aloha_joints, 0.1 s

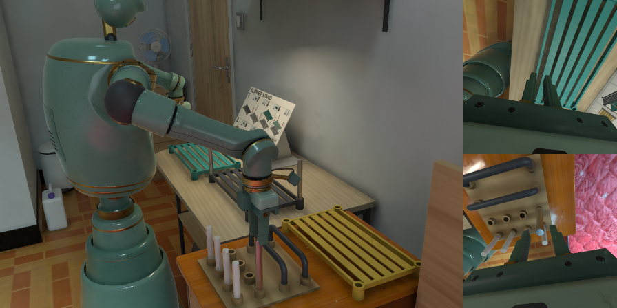R joints 79 114 -99 97 115 -77 8, 200 -650 179, -1 -1 -100, -7 -100 1, 38. L joints 78 67 -94 127 98 -92 -4, 356 281 155, 1 -1 -100, 100 -8 1, 14. Torso joints 344. Base. Camera -236 -1413 714, 41 84 -35, 89 -46 -5
[1.356, 1.169, -1.639, 2.222, 1.713, -1.610, -0.078, 0.13, 1.383, 1.988, -1.726, 1.692, 2.015, -1.343, 0.134, 0.34, 0.344, 0.000, 0.000, 0.000]

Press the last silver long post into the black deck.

[1.356, 1.170, -1.639, 2.222, 1.713, -1.610, -0.079, 0.13, 1.379, 1.944, -1.823, 1.659, 1.968, -1.215, 0.094, 0.34, 0.344, 0.000, 0.000, 0.000]
